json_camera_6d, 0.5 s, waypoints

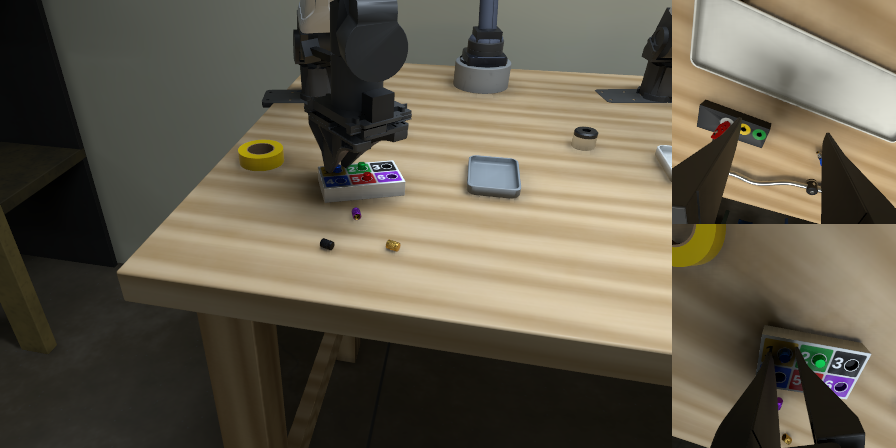R 0 -79 675, 1 84 54, 84 -30 44, 21. L 552 -138 608, -4 88 48, 100 6 -2, 75. Camera 331, -1 -84 -54
{"right": {"position": [0.000, -0.079, 0.675], "rotation": [-0.535, -0.454, 0.712, 0.845, -0.298, 0.445], "gripper": 0.021}, "left": {"position": [0.552, -0.138, 0.608], "rotation": [0.047, -0.480, 0.876, 0.998, 0.056, -0.023], "gripper": 0.075}}

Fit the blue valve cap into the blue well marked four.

{"right": {"position": [0.000, -0.079, 0.675], "rotation": [-0.536, -0.453, 0.712, 0.844, -0.298, 0.446], "gripper": 0.005}, "left": {"position": [0.551, -0.138, 0.608], "rotation": [0.048, -0.481, 0.876, 0.998, 0.056, -0.023], "gripper": 0.075}}
